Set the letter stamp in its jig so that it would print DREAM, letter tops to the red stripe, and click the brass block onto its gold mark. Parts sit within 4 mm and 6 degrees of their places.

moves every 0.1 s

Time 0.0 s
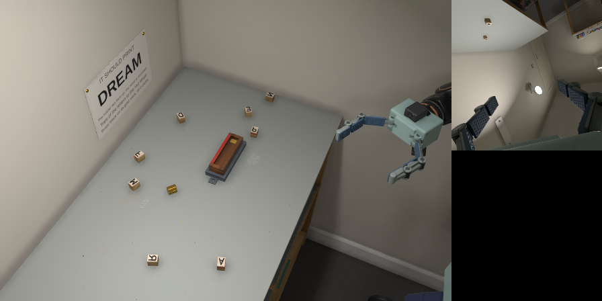C550 R572686402418507444556491417138e653626378

R500500500500500500460
R497502500502499500460
R492505499505497500460
R486509499509494500500
R481513499513492500500
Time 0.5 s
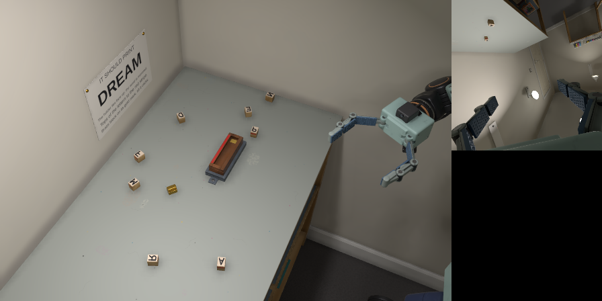C550 R567689402422513439561499421138e653627380

R478516498515491500500
R476517497516491500460
R476517498516492500460
R475517498516492499460
R475518498516491499460
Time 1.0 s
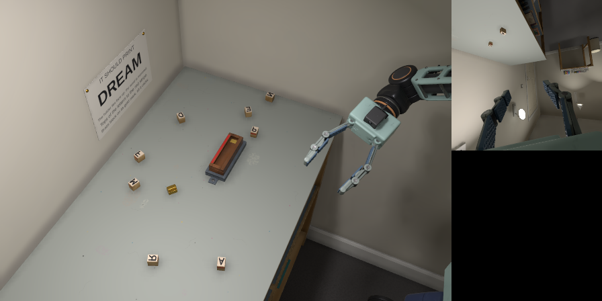C550 R554698401433532433574520436076e649630389

R474518497516491500461
R473519497516491500500
R473519496517491500500
R473519496517491500500
R473519496516492500500
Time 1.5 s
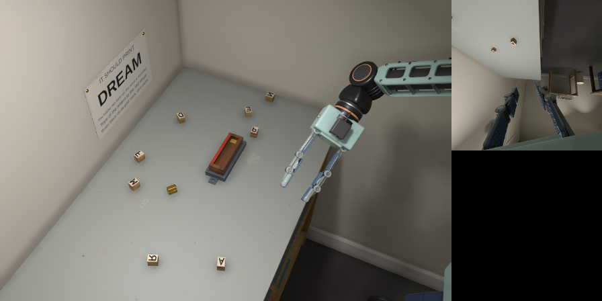C550 R540708399446552434584536460044e641633395

R472520496516492500500
R472520495516491500500
R472519494516491500500
R471519494516491500500
R470519493516491500500e477507502
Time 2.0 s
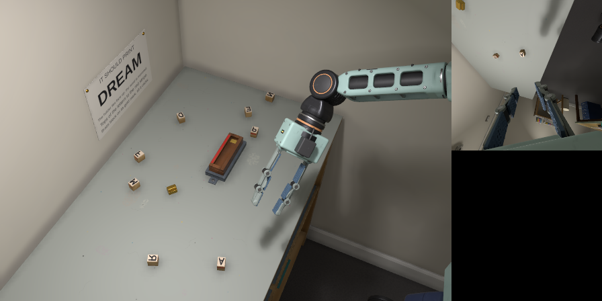C550 R524719396457570443589544488044e628637398

R470519493516491500500
R471518492516491501500
R470518491516491501500
R469518490516492500500
R469518490516492500500
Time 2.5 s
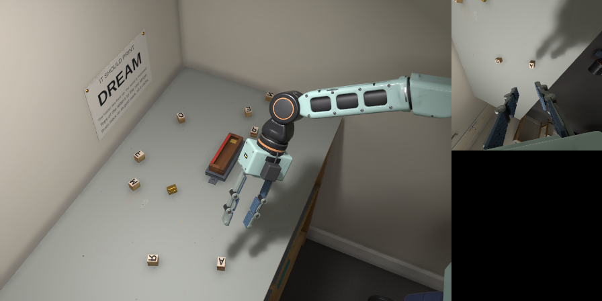C550 R508729392466585459589543516044e613641397

R468517488516491501500
R468517487517490501500
R467517486517491500500
R467516485516491500500
R467515483516491501500
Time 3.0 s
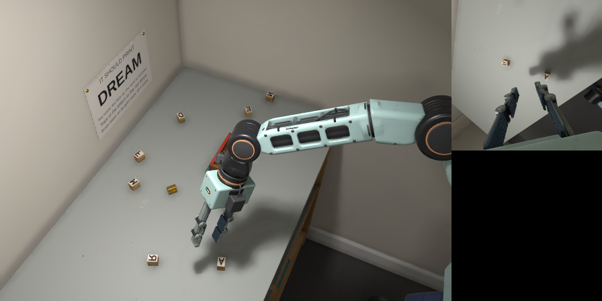C550 R490738385472594480583534544044e595647388

R466515482516491501500
R465514479516491500500
R465514477516491500500
R465514473517490501500
R465513471517490501500
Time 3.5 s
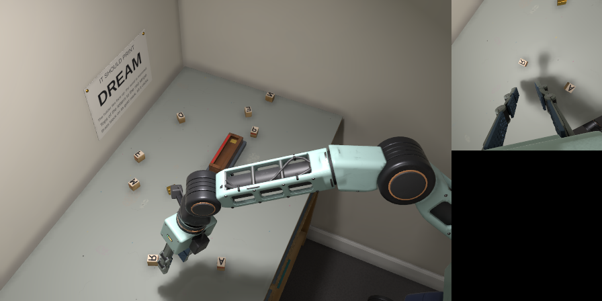C550 R471746372473596504573518566044e577658373

R466512469516491501500
R467511467515491501500
R472509469514492501500
R479507475511494501500
R488504484506497501500
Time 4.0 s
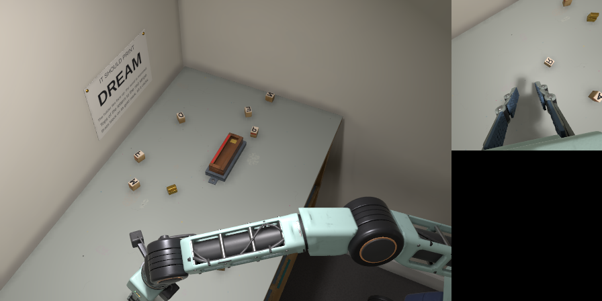C550 R456751357471593522562501578044e563675353

R495501494
hold
R500500500500499500500
R500501500
hold
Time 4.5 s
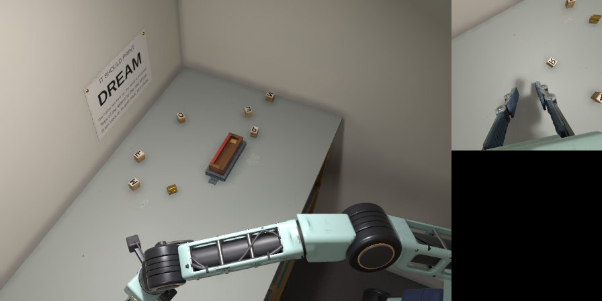C550 R455751356471593523562500579044e563677351

B501499500
B504495498
R500500500 B509489497
B513483495
B517478494
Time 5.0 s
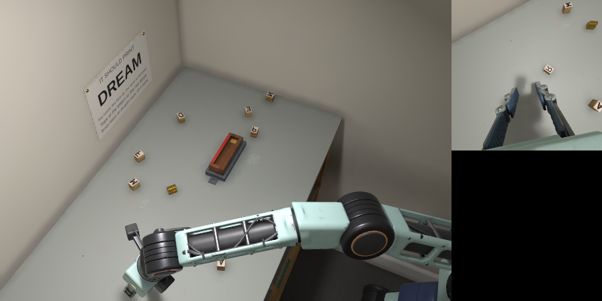C550 R453751365471593523563500578044e561677357

B520474493
B523471492
B525468491
B527466490
B529464489
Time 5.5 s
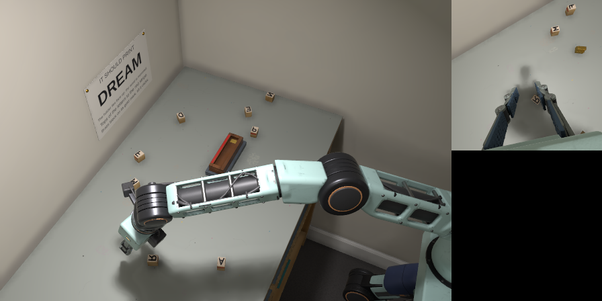C550 R447751392472593524565500576044e555677379

B529463489
B528463490
B527465490
B526467490
B525469491
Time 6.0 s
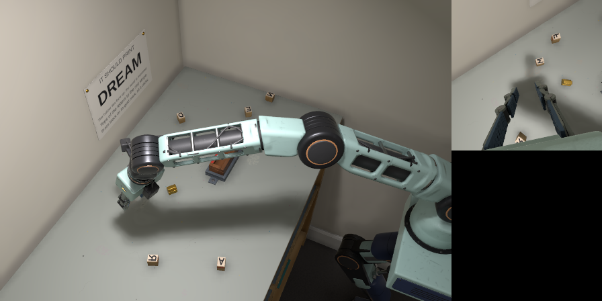C550 R441751423473593525568500573044e548677407

B522473492
B518477494
B515481495
B511486496
B507491497
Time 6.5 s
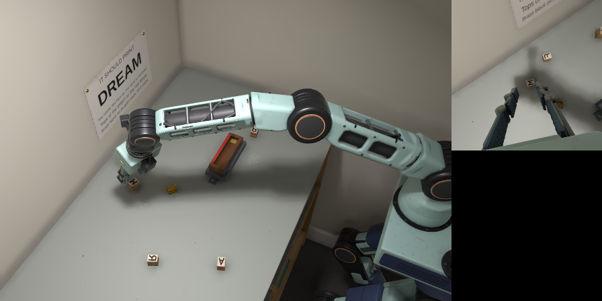C550 R439751441473593526570500572044e545677424

hold
hold
hold
R499520506
R498539512500501500500
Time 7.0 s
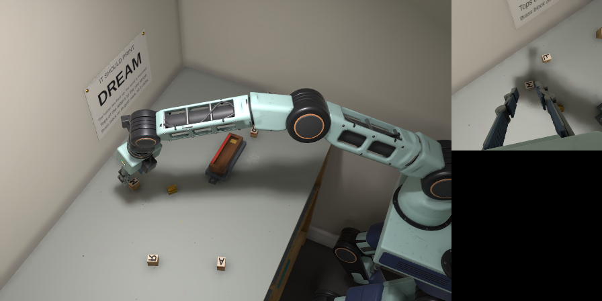C550 R438753442473593526570500572044e544678425

R496540512
R495524507500500501494
R496513504
R498509503
hold
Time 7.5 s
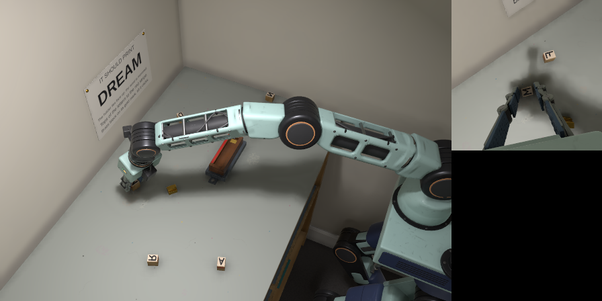C550 R437767446473593526570501571038e542685427

hold
hold
R499500500500500500462
hold
hold
hold
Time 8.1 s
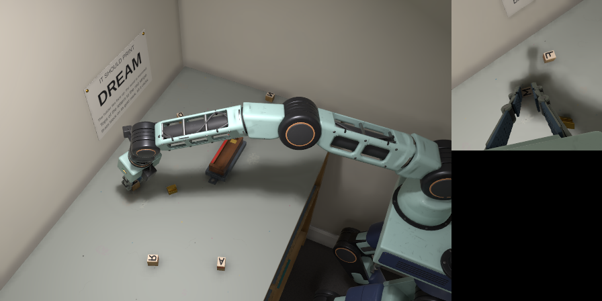C550 R436767446473593526570501571026e542685427

hold
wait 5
R500500501
hold
hold
hold
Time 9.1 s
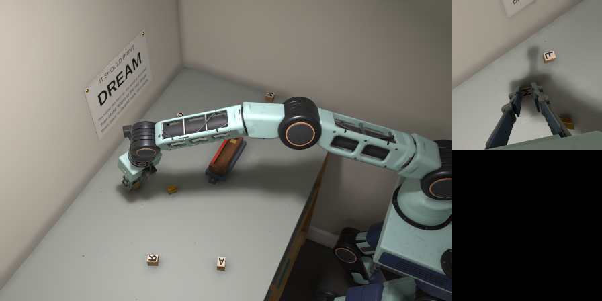C550 R436767446473593526570501571025e542685427

R500490499499505500500
R500480499498511500500
R502471500496514501500
R507468502495516502500
R516465504495517503500
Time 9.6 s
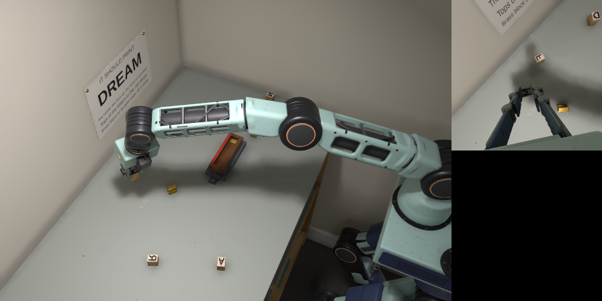C550 R438754447477594526584506553025e542685426

R525468506494517503500
R534476508494517503500
R541484509495518502500
R543492509496518501500
R543497509497517500500
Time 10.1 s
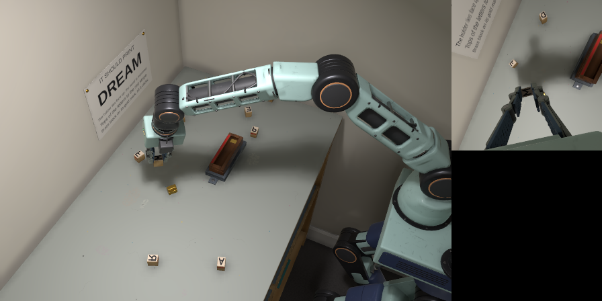C550 R458744451480595525596515523025e556658429

R543500510498518499500e524472502
R543499509499518499500
R543500509500518499500
R543501508501518498500
R542501508503518497500
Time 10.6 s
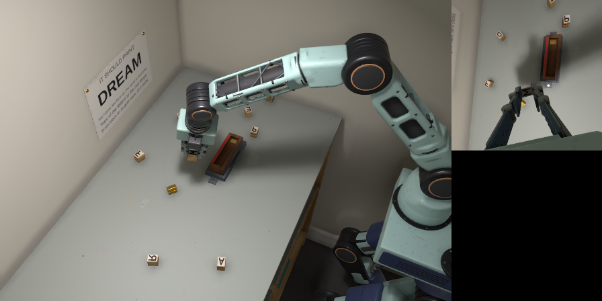C550 R482745455490595530598514489025e569644427

R540503508504519496500
R534506506505519496500
R527510505505518497500
R514512502504515498500
R504511500503511499500
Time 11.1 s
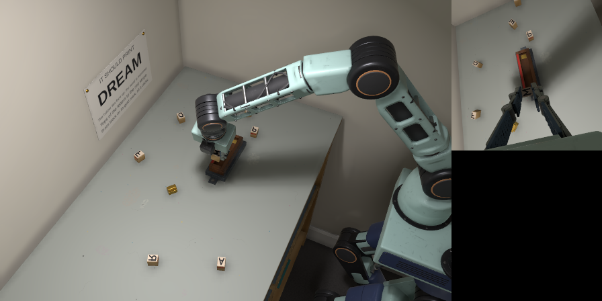C550 R496748458504593538592512462025e570642422

R499507500
hold
R500500500500500501500
hold
hold
